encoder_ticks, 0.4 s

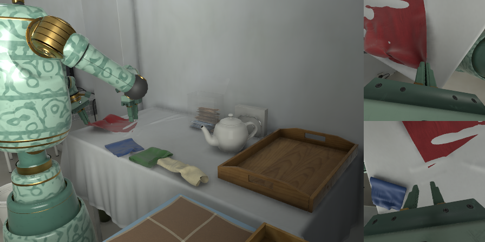R joints 57 13 -69 84 90 -116 -10, 460 -40 82, -1 0 -100, 93 36 -1, 30. L joints 32 53 -68 128 56 -87 21, 335 187 54, 27 -14 -95, -94 -27 -22, 2. Torso joints 347. Base. Camera -334 -1142 495, 68 66 -31, 69 -72 -5
2696,2194,1263,3000,3071,726,1933,30,2408,2655,1277,3510,2681,1055,2292,2,347,0,0,2048

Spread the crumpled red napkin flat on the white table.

2689,2083,1250,2829,2976,822,1696,30,2408,2656,1277,3510,2681,1056,2291,1,347,0,0,2048
